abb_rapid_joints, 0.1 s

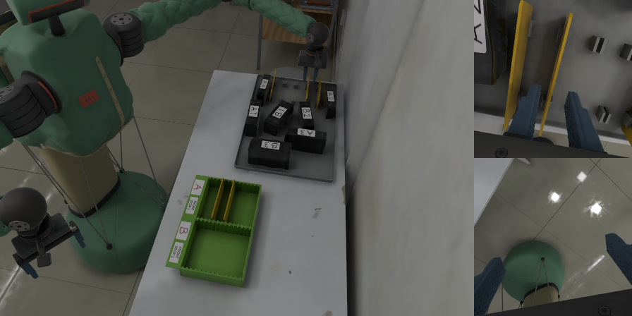R joints 108 92 -91 131 101 -103 59, 485 -497 235, 0 0 -100, -32 -95 0, 110. L joints 87 81 -88 101 89 -89 -51, 678 639 99, 0 0 -100, -94 -33 0, 28. Torso joints 525. Camera 1077 -667 1104, -33 58 -75, 86 50 1
T_ROB_R: MoveAbsJ [107.9,92.3,-91.4,131.4,100.6,-102.6,59.1], vmax, fine, tool0;
T_ROB_R: g_MoveTo 110.0;
T_ROB_L: MoveAbsJ [86.8,81.3,-87.8,100.9,89.2,-88.6,-51.2], vmax, fine, tool0;
T_ROB_L: g_MoveTo 27.7;
Set_torso [524.6];

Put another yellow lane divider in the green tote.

T_ROB_L: MoveAbsJ [86.6,81.3,-87.9,100.9,89.1,-88.3,-51.1], vmax, fine, tool0;
